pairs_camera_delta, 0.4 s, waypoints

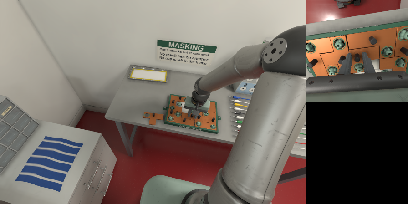R 212 71 791, 0 62 79, -96 -21 16, 25. Camera 703, 0 -61 -79

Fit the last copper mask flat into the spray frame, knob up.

position x=+1 y=-7 z=-8 rotation rx=+0.2 ry=-0.2 rz=-0.3 grip=-1
